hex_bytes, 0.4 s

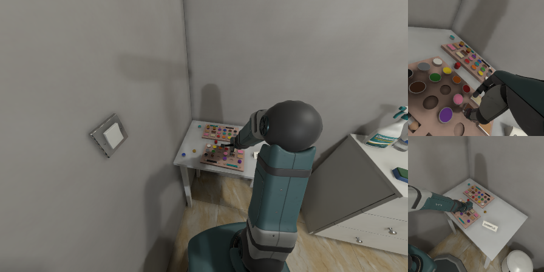R 167 640 552, -7 100 1, 16 0 99, 18, tips 15 24 124, 15 70 125, 6 43 72. Base. Camera 687, 0 68 73, 100 0 0

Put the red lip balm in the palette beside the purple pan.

98396A7EF7FE667520D0780080080080080080080080E815800800800
